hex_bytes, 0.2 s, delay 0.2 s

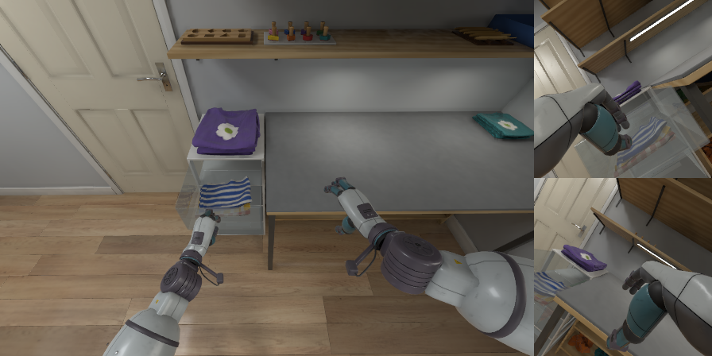R 205 537 349, -11 85 51, -17 -52 84, 100, tips 22 -2 153, 30 118 154, 5 118 154. L -197 718 400, 6 74 67, -5 67 -74, 15, tips 21 -35 154, 29 -68 155, 6 -72 155. Base. Head 0 49. Camera 1491, 0 75 66, 100 0 0

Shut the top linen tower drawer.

7FB800800800800800291800800800800800800800800800800800800800800800FFF8017CF7FF8008008008008107FF800800800800800
